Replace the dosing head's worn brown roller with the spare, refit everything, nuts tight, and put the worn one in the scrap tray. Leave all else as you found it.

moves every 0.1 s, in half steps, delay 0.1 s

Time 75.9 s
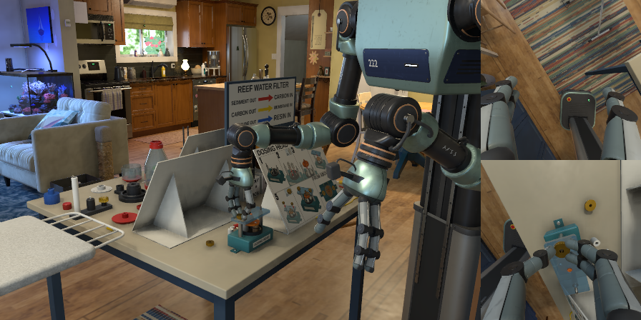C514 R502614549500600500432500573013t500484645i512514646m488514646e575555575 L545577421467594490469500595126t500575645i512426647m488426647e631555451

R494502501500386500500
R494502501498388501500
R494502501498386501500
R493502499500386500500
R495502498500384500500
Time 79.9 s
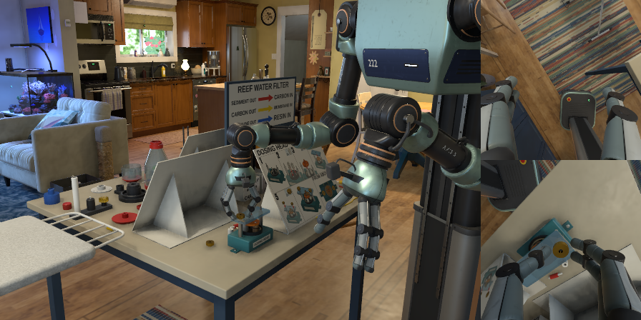C514 R502614549500600500400500497029t500476645i512523647m488522646e575555575 L545577421467594490469500595126t500575645i512426647m488426647e631555451

R496504502499610498500
R496504502500610500500
R496504502500610500500
R498504501500612500500
R498504501500612500500
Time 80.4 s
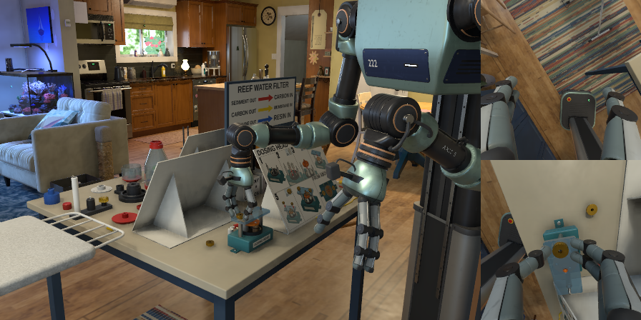C514 R502614549500600500447500585029t500476645i512523647m488522646e575555576 L545577421467594490469500595126t500575645i512426647m488426647e631555451

R498504501500608500500
R496504502500570500500
hold
R496504502500504500500
hold
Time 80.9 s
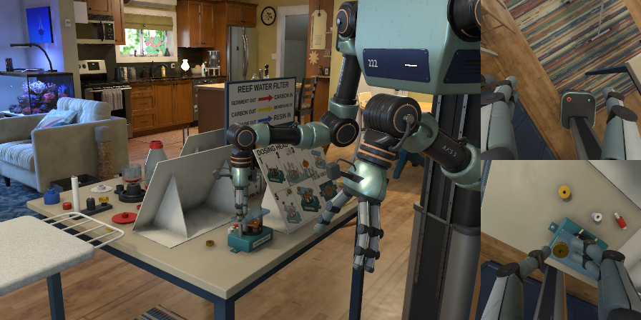C514 R502614549500600500507500600029t500476645i512523647m488522646e575555576 L545577421467594490469500595126t500575645i512426647m488426647e631555451

Rt500503500i500496500m500497500
Rt500505500i500495500m500496500
Rt500505500i500495500m500496500
Rt500505500i500495500m500496500
Rt500499500i500495500m500496500
Rt500499500i500495500m500496500
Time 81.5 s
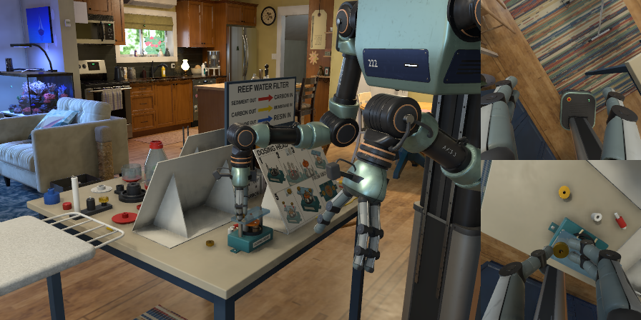C514 R502614549500600500507500600021t500480646i512518647m488518646e575555576 L545577421467594490469500595126t500575645i512426647m488426647e631555451

Ri500495500m500496500
Ri500500499m500495500
Rm500495500
R497504499t500506498i500495498m500498499
Rt500511496i500491497m500495497
Rt500508498i500493499m500496498
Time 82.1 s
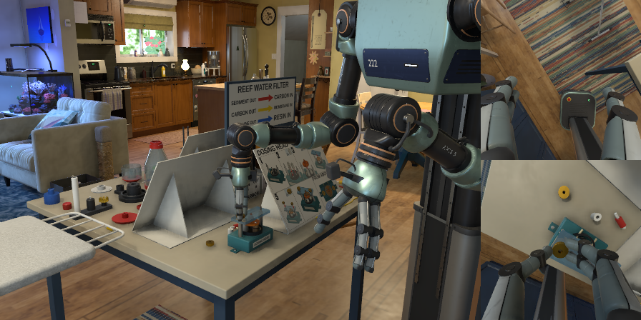C514 R502614549500600500507500600018t500480646i512514646m488514647e575555576 L545577421467594490469500595126t500575645i512426647m488426647e631555451

R498504501499494498500t500508497i500493498m500494497
R498502501499458498500t500509497i500491498m500493498
R496504502500414500500t500510496i500490496m500492497
R498504501500390500500
R498504501500386500500t500511496
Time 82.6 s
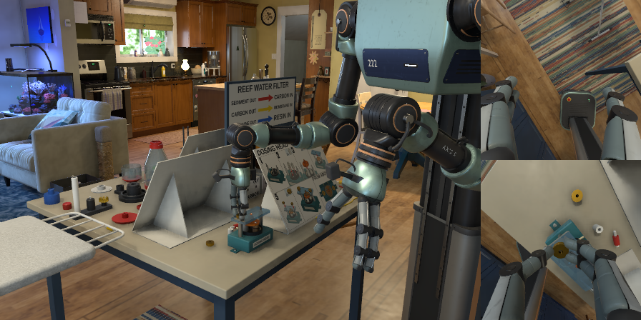C514 R502614549500600500464500593016t500481645i512513646m488514646e575555576 L545577421467594490469500595126t500575645i512426647m488426647e631555451

R498504501500388500500t500513495i500489496m500491496
R498502501500388500500t500514495i500488496m500489496
R498502501500388500500
R496504502500388500500i500488495
R497504504500384500500
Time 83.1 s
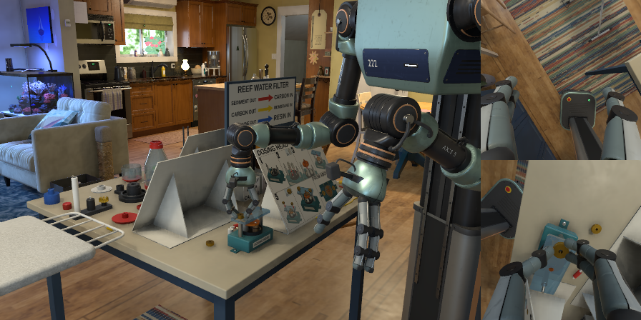C514 R502614549500600500401500514015t500481645i512513647m488514646e575555575 L545577421467594490469500595126t500575645i512426647m488426647e631555451

R497502504500386500500
R497502504500386500500
R496504502500386500500
R496504502500388500500
R496502502500388500500
